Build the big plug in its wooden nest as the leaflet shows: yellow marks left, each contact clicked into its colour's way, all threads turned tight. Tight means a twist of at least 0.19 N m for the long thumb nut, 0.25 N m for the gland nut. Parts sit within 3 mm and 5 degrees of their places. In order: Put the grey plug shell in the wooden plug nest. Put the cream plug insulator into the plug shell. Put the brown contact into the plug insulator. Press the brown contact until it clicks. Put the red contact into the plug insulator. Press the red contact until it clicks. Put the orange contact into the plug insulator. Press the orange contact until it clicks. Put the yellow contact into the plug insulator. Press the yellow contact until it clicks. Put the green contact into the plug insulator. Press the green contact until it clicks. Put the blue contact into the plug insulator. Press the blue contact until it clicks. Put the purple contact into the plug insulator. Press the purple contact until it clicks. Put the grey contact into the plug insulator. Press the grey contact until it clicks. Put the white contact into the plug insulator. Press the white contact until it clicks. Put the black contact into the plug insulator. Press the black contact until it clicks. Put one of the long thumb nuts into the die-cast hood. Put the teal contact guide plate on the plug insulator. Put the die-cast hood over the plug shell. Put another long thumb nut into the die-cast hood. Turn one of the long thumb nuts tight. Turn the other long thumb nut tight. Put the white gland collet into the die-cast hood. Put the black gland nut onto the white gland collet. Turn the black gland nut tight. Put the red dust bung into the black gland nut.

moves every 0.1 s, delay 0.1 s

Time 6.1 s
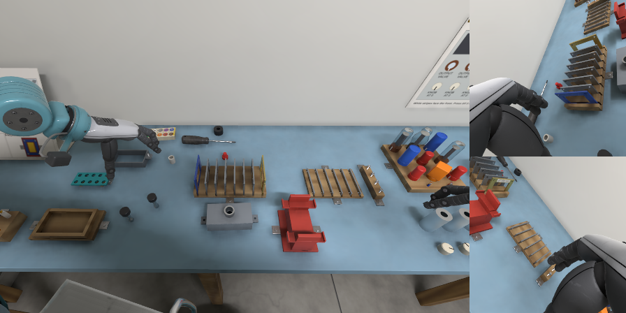C548 R604594287500600500474500597096t515488623i521606624m504606625e633536196 L442594330500600499430499429096t515512623i521394624m504394625e371533266 E515548

hold
hold
hold
hold
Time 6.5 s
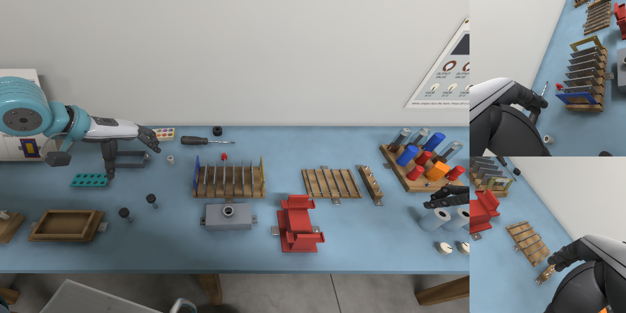C548 R604594287501600500474500597096t515488623i521606624m504606625e633536197 L442594330500600500430500429096t515512623i521394624m504394625e371533267 E515548

R500500500
hold
hold
L496502505500498500500t500497501i500503501m500503500
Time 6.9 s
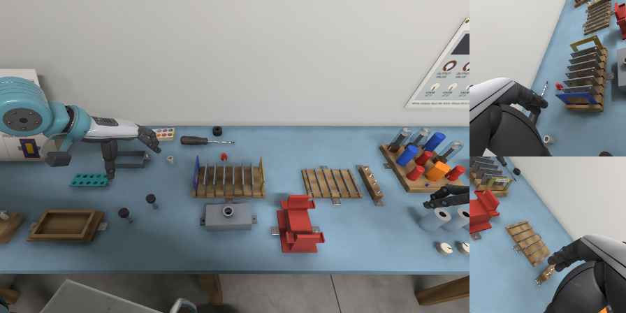C548 R604594288501600500474500597096t515488623i521606624m504606625e633536197 L442594330500600500430500429096t515512623i521394624m504394625e371533267 E515548

L491504510500495500500t500492501i500508501m500509500
L483507520500490500500t500494501i500506501m500501500
L476510529500485500500t500485503i500510502m500506500
L471513536500482500500t500497500i500502500
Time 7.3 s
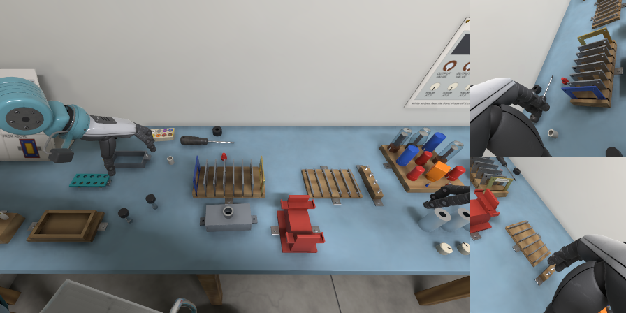C548 R604594288501600500474500597096t515488623i521606624m504606625e633536197 L436596337500600500438500422090t515505624i521401626m504398625e371535268 E515548

L468515539500481500500t500497500i500503500
L466515541501480500500m500504500
L466515541501479501500t500494500i500503500m500504500
L466515541501479501500t500479501i500513501m500509500
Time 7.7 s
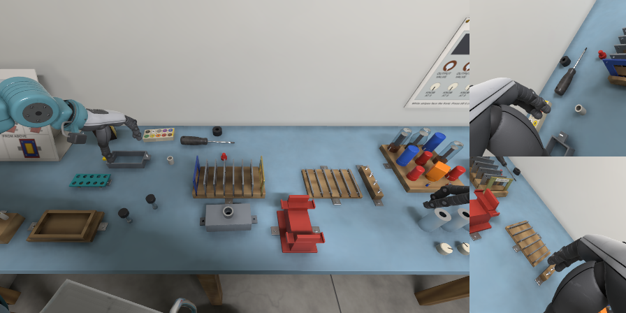C548 R604594288501600500474500597096t515488623i521606624m504606625e633536197 L421603356500600499466500406079t515500625i521406626m504405625e373543273 E515548

L468517539501479500500t500499500i500501500m500501500
L473524532501482500500t500506499i500497499
L481530523501485501500
L489534514500490501500
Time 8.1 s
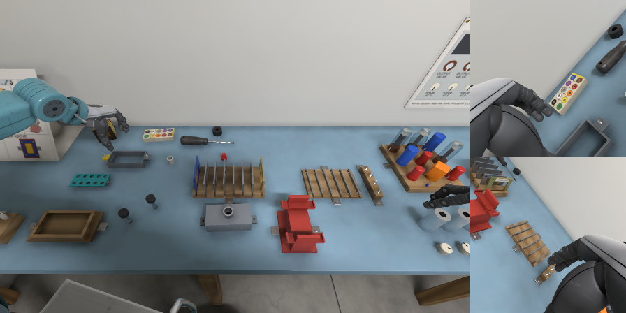C548 R604594287501600500474500597096t515488623i521606624m504606625e633536197 L410612368501600500490500401074t515496625i521408626m504407625e378554279 E515548

L495535506500494501500
L499528502501496501500
L500518500501497500500t500501500
L500509500
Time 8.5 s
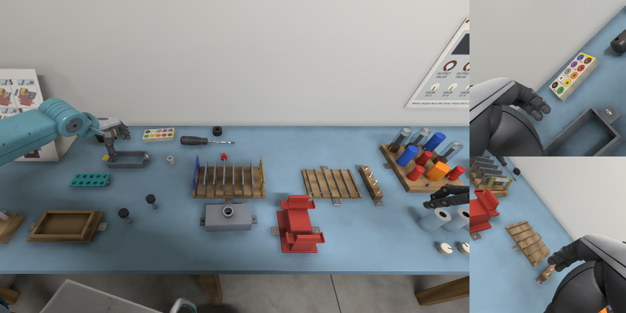C548 R604594287501600500474500597096t515488623i521606624m504606625e633536197 L408624371500600500499500400079t515500624i521406625m504406625e381560280 E515548

hold
hold
hold
L500503501
L500508501
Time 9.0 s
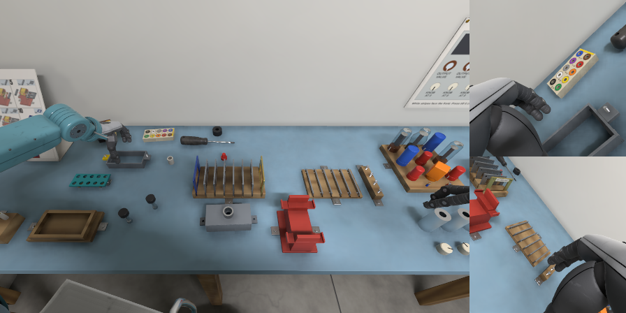C548 R604594288501600500474500597096t515488623i521606624m504606625e633536197 L408626371500600500500500400080t515501624i521406625m504406625e382561281 E515548

L501515501
L501519500
L500518500
L500513500
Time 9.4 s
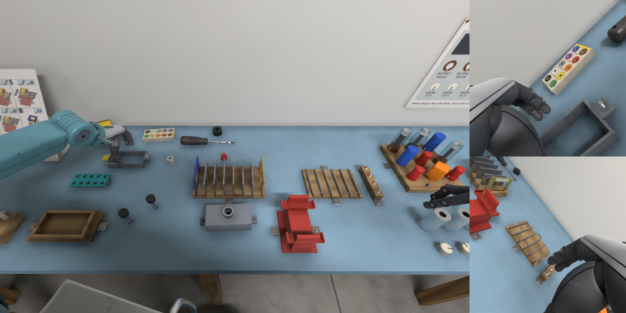C548 R604594288501600500474500597096t515488623i521606624m504606625e633536197 L408633371500600500500500400080t515501624i521406625m504406625e383565281 E515548

hold
L500502500
hold
hold
Lt500498500i500503500m500503500
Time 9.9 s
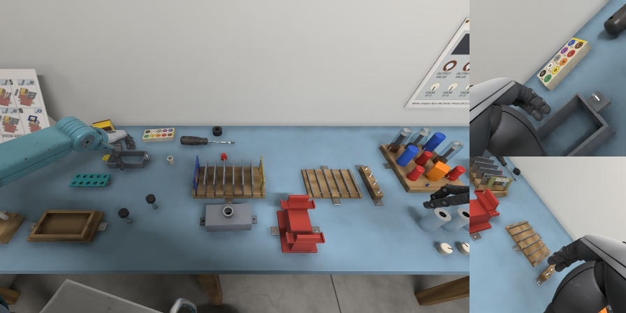C548 R604594288501600500474500597096t515488623i521606624m504606625e633536197 L408635371500600500500500400080t515501624i521406625m504406625e384566281 E515548

Lt500495500i500506500m500505500
Lm500505500
Lt500496500i500506500m500505500
Lt500496500i500506500m500505500
Lt500496500i500505500m500505500
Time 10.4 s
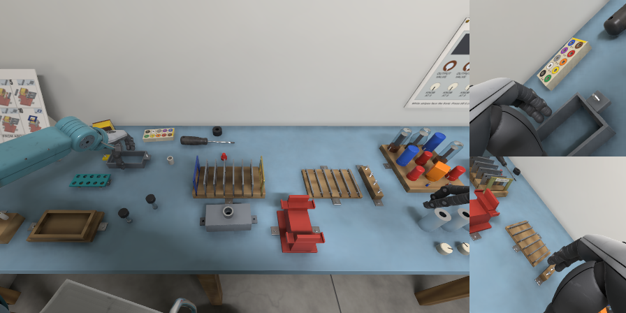C548 R604594288501600500474500597096t515488623i521606624m504606625e633536197 L408635371500600500500500400068t515496624i521413625m504412625e384566281 E515548

Lt500496500i500505500m500505500
Lt500496500i500505500m500505500
Lt500496500i500505500m500505500
Lt500501500i500505500m500505500
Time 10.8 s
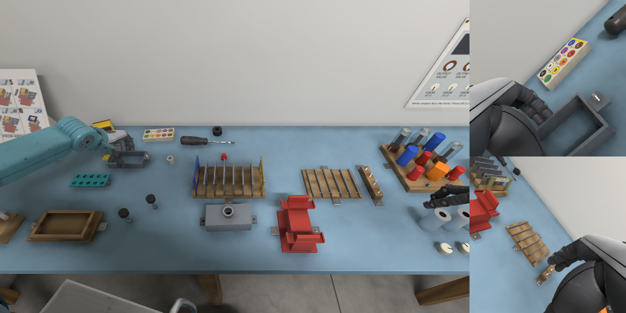C548 R604594288501600500474500597096t515488623i521606624m504606625e633536197 L408635371500600500500500400058t515492624i521419625m504418625e384566281 E515548

Lt500501500i500499500m500502500
Lt500492500i500504500
Lt501482499i500508499m500502499
Lt501477498i500513499m500505499
